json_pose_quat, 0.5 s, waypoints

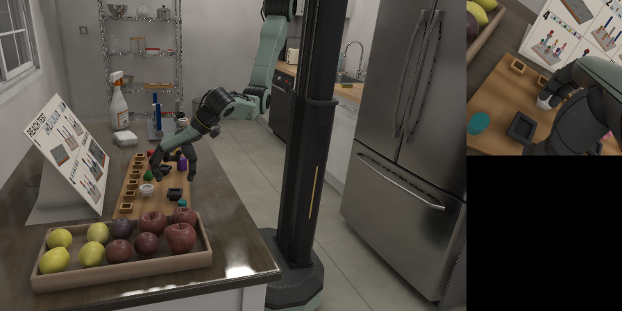R 545 462 1001, 3 -2 -100, 98 -19 4, 72, tips 19 10 149, 31 102 150, 8 102 150, -13 49 80. Base. Camera 609 1398 1462, -23 -89 -39, -97 23 4
{"arm": {"position": [0.545, 0.462, 1.001], "rotation": [0.019, 0.770, 0.638, 0.007], "gripper": 0.072, "thumb": [0.019, 0.010, 0.149], "index": [0.031, 0.102, 0.150], "middle": [0.008, 0.102, 0.150], "ring": [-0.013, 0.049, 0.080]}, "base": [0.000, 0.000, 0.000]}

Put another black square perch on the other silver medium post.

{"arm": {"position": [0.546, 0.466, 0.981], "rotation": [0.016, 0.770, 0.638, 0.011], "ring": [-0.013, 0.048, 0.079]}, "base": [0.000, 0.000, -0.001]}
